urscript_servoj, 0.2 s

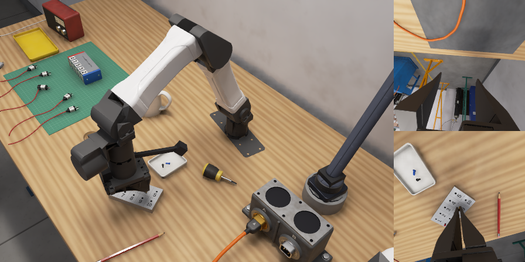R joints 15 24 90 65 90 17, 382 -202 55, 0 0 -100, 5 100 0, 5. L joints 1 -2 97 56 90 1, 400 297 172, 49 0 -87, -1 100 0, 75. Camera 547 346 815, -34 -61 -71, -88 48 0
servoj([0.2556, 0.4253, 1.5707, 1.1413, 1.5704, 0.3044]) # right
rq_move(239) # right
servoj([0.0101, -0.0397, 1.7001, 0.9692, 1.5794, 0.0184]) # left
rq_move(0) # left

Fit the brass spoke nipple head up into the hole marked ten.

servoj([0.2890, 0.4254, 1.5696, 1.1344, 1.5710, 0.3413]) # right
rq_move(255) # right
